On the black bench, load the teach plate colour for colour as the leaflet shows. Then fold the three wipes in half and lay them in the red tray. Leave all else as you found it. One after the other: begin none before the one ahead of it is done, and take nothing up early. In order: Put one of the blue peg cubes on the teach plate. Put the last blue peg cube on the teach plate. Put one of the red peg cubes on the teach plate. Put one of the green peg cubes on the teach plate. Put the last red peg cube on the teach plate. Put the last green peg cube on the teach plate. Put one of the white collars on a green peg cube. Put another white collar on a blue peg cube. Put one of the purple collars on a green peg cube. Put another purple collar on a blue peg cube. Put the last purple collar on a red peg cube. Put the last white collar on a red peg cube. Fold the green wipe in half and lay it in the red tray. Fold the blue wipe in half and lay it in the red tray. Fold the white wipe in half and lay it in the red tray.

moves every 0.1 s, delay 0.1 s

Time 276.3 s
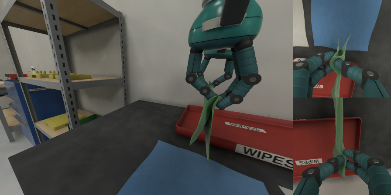C515 R552515338499599516413491549000t500497644i512510647m488510644e597449269 L526514301504600507413500549000t500493639i512480646m488482646e449449292 E505515

hold
hold
hold
hold
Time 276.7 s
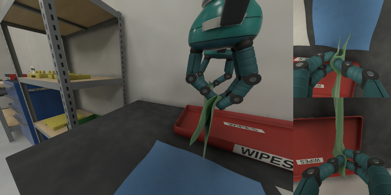C515 R552515338499599516413491549000t500497644i512510647m488510644e598449269 L526514301505600507413500549000t500493639i512480646m488482646e450449292 E505515

hold
hold
hold
hold
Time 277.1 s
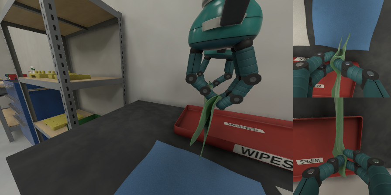C515 R552515338499599516413492549000t500497644i512510647m488510644e598449269 L526514301505600507413500549000t500493639i512480646m488482646e450449292 E505515

hold
hold
hold
hold
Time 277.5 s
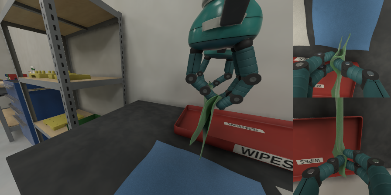C515 R552515338499599516413492549000t500497644i512510647m488510644e598449269 L526514301505600507413500549000t500493639i512480646m488482646e450449292 E505515

hold
hold
hold
hold
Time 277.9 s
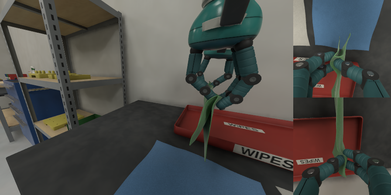C515 R552515338499599516413492549000t500497644i512510647m488510644e598449269 L526514301505600507413500549000t500493639i512480646m488482646e450449292 E505515

hold
hold
hold
hold
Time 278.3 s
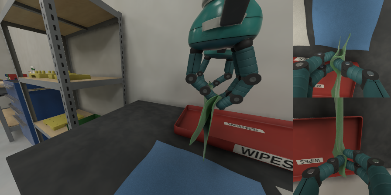C515 R552515338499599516413492549000t500497644i512510647m488510644e598449269 L526514301505600507413500549000t500493639i512480646m488482646e450449292 E505515

R500501507502500500500 L500501507
R500501514503501500500 L500501515501500499500
R501502522505501500500 L500502523502500498500
R501503528507501499500 L500503529502500497500
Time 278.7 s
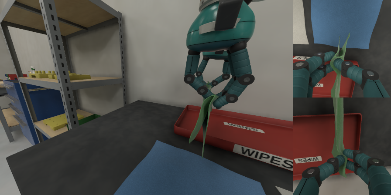C515 R552516340499598518413491549000t500497644i512510647m488510644e597449270 L526515303505600508413500549000t500493639i512480646m488482646e449450293 E505515

R501503531508502499500 L501503531502500497500
R501503531508502500500 L501503532503500498500
R501503531508502500500 L501503531503501498500
R501504530508501499500 L501503531503501498500
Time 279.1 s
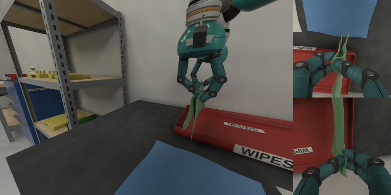C515 R552517354500596529414486550000t500497644i512510647m488510644e592452274 L526516317509599511413502549000t500493639i512480646m488482646e449453294 E505515

R501503530508501499500 L500502532503500497500
R501503531508502500500 L500502531503500497500
R501504531508502500500 L501503531503500498500
R501504530508502499500 L501503531502500498500
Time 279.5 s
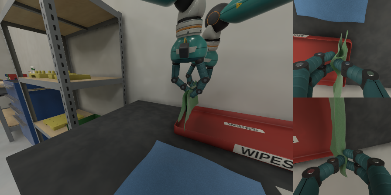C515 R552518368502592539415480549000t500497644i512510647m488510644e586456278 L526517331512598514413504550000t500493639i512480646m488482646e451457294 E505515

R501503528508502499500 L500502529502500497500
R501503525507501500500 L500502525503500498500
R501502519506501500500 L500502520502500499500
R501501514504501499500 L501501513501500499500
